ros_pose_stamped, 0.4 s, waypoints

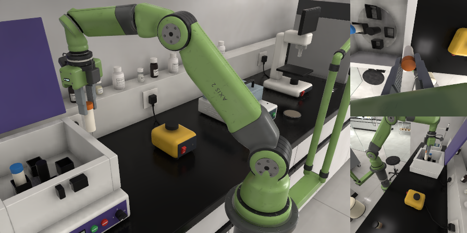R 452 186 286, 0 0 -100, 38 -92 0, 28. Camera -243 508 654, 65 -60 -47, -68 -73 0
pose: {position: {x: 0.4525, y: 0.1863, z: 0.2855}, orientation: {x: 0.981, y: 0.195, z: -0.001, w: 0.001}}
gripper: {position: 0.0283}

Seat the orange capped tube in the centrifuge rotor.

pose: {position: {x: 0.4775, y: 0.2622, z: 0.2604}, orientation: {x: 0.968, y: 0.249, z: 0.000, w: 0.000}}
gripper: {position: 0.0225}
